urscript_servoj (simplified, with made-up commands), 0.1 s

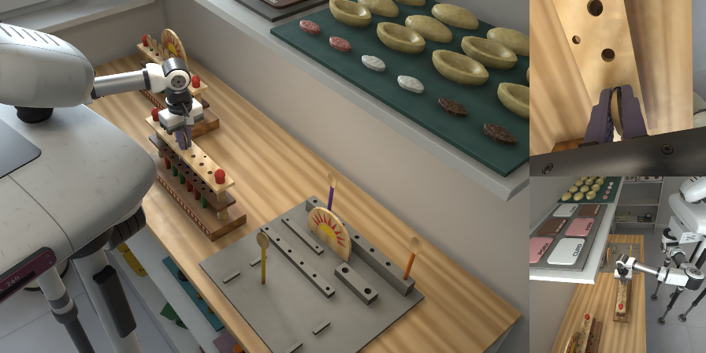R joints -90 103 83 121 75 90 -109, 599 190 203, 0 0 -100, -98 22 0, 10. Torso joints 676. Base. Camera -81 -675 1101, 55 47 -69, 65 -76 0
servoj([-1.5700, 1.7895, 1.4422, 2.1099, 1.3157, 1.5701, -1.9059])
rq_move(232)
set_torso([0.676])
set_base([0.000, 0.000, 0.0000])

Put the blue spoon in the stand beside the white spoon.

rq_move(203)
